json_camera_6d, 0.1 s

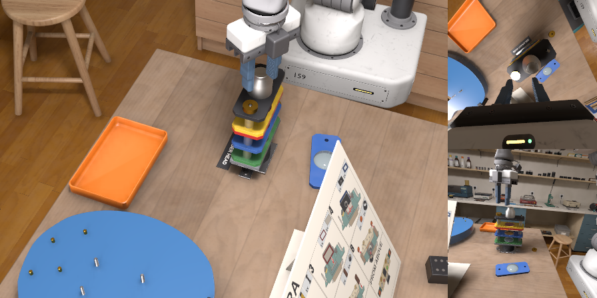R 60 -120 1100, -1 64 77, 81 -45 39, 40. Camera 1011, 2 -64 -76
{"arm": {"position": [0.060, -0.120, 1.100], "rotation": [-0.590, -0.623, 0.514, 0.807, -0.446, 0.388], "gripper": 0.040}}

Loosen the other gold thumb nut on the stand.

{"arm": {"position": [0.046, -0.103, 1.102], "rotation": [-0.202, -0.750, 0.630, 0.979, -0.147, 0.139], "gripper": 0.040}}
